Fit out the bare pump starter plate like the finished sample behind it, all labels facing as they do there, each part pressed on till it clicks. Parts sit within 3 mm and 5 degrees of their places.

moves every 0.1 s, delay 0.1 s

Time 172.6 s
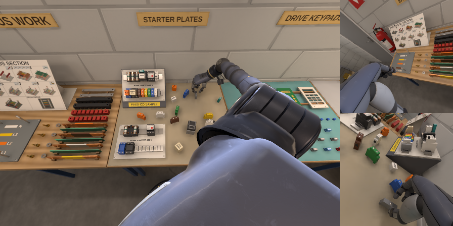C557 R544666395500600500400500505011t515529625i516565626m506544574r490540566l479539560e581594325 L358573247500600500570500428096t515512623i521394624m504394625r487393622l472396602e382576167 E456557

hold
hold
R499509501
R499518501t500505500i500495500
R499517500i500494500
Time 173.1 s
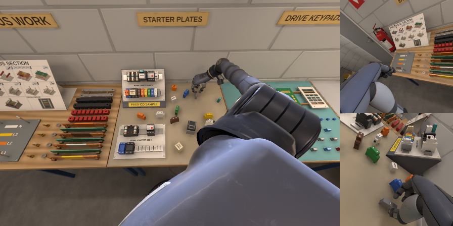C557 R544667396500600500400500505011t515529625i516565626m506544574r490540566l479539560e580594325 L358573247500600500570500428096t515512623i521394624m504394625r487393622l472396602e382576168 E456557

R500510501t500505500i500494500
R500505500501500500500t500505500i501494500
R500502500t500505500i501494500
Rt500503499i500496499
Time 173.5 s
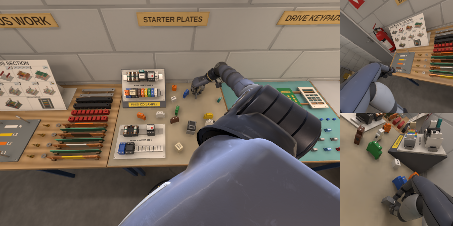C557 R543673396500600500400500505002t515534625i516559626m506544574r490540566l479539560e576597326 L358573247500600500570500428096t515512623i521394624m504394625r487393622l472396602e382576167 E456557

Rt500509497i501490496m500500498r500500499l500500499
Rt501515494i502484493m501500497r500500497l500500497
Rt502518494i503483493
Rt502518493i503482493m500500497r500500497l501500497
